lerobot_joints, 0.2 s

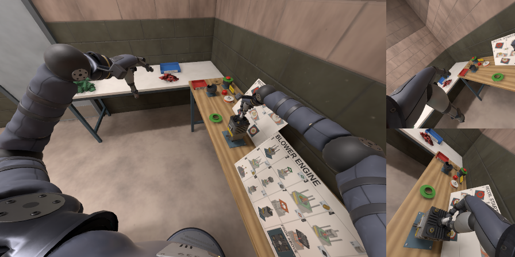R joints 79 16 -81 51 62 -53 25, 757 -95 1078, 3 0 -100, 97 25 2, 0, tips 11 39 125, 19 57 126, 6 45 69, -10 42 62, -22 41 55. L joints 38 66 -3 128 57 -77 33, 519 330 1325, 47 -5 -88, -88 8 -47, 96, tips 15 13 123, 24 -106 124, 6 -106 126, -10 -40 66, -22 -39 60. Torso joints 842. Base. Camera 128 22 1554, 66 19 -72, 27 -96 0
{"right_j1.pos": 79.4, "right_j2.pos": 15.7, "right_j3.pos": -81.2, "right_j4.pos": 50.8, "right_j5.pos": 62.5, "right_j6.pos": -52.5, "right_j7.pos": 25.5, "right_grip.pos": 0, "right_thumb_x.pos": 11.1, "right_thumb_y.pos": 38.9, "right_thumb_z.pos": 124.8, "right_index_x.pos": 18.6, "right_index_y.pos": 56.6, "right_index_z.pos": 125.7, "right_middle_x.pos": 6.3, "right_middle_y.pos": 45.2, "right_middle_z.pos": 69.2, "right_ring_x.pos": -9.8, "right_ring_y.pos": 42.2, "right_ring_z.pos": 62.0, "right_little_x.pos": -21.8, "right_little_y.pos": 40.8, "right_little_z.pos": 55.3, "left_j1.pos": 37.5, "left_j2.pos": 66.2, "left_j3.pos": -3.4, "left_j4.pos": 127.7, "left_j5.pos": 56.8, "left_j6.pos": -76.9, "left_j7.pos": 33.2, "left_grip.pos": 100, "left_thumb_x.pos": 14.8, "left_thumb_y.pos": 12.7, "left_thumb_z.pos": 122.8, "left_index_x.pos": 23.9, "left_index_y.pos": -106.0, "left_index_z.pos": 124.2, "left_middle_x.pos": 6.4, "left_middle_y.pos": -105.9, "left_middle_z.pos": 125.7, "left_ring_x.pos": -9.7, "left_ring_y.pos": -40.2, "left_ring_z.pos": 66.1, "left_little_x.pos": -21.6, "left_little_y.pos": -39.0, "left_little_z.pos": 59.6, "t1.pos": 841.9, "forward.pos": 0.0, "left.pos": 0.0, "turn_left.pos": 0.0}

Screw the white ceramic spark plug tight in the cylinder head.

{"right_j1.pos": 79.4, "right_j2.pos": 15.7, "right_j3.pos": -81.3, "right_j4.pos": 51.0, "right_j5.pos": 62.4, "right_j6.pos": -52.6, "right_j7.pos": 25.6, "right_grip.pos": 0, "right_thumb_x.pos": 19.7, "right_thumb_y.pos": 51.2, "right_thumb_z.pos": 121.0, "right_index_x.pos": 18.7, "right_index_y.pos": 44.7, "right_index_z.pos": 121.0, "right_middle_x.pos": 6.3, "right_middle_y.pos": 45.1, "right_middle_z.pos": 68.3, "right_ring_x.pos": -9.8, "right_ring_y.pos": 42.2, "right_ring_z.pos": 62.1, "right_little_x.pos": -21.6, "right_little_y.pos": 40.8, "right_little_z.pos": 55.3, "left_j1.pos": 37.5, "left_j2.pos": 66.2, "left_j3.pos": -3.4, "left_j4.pos": 127.8, "left_j5.pos": 56.8, "left_j6.pos": -76.9, "left_j7.pos": 33.3, "left_grip.pos": 100, "left_thumb_x.pos": 14.8, "left_thumb_y.pos": 12.8, "left_thumb_z.pos": 123.1, "left_index_x.pos": 23.8, "left_index_y.pos": -106.3, "left_index_z.pos": 124.2, "left_middle_x.pos": 6.4, "left_middle_y.pos": -105.7, "left_middle_z.pos": 125.6, "left_ring_x.pos": -9.8, "left_ring_y.pos": -40.3, "left_ring_z.pos": 65.4, "left_little_x.pos": -20.6, "left_little_y.pos": -39.1, "left_little_z.pos": 59.1, "t1.pos": 841.9, "forward.pos": 0.0, "left.pos": 0.0, "turn_left.pos": 0.0}
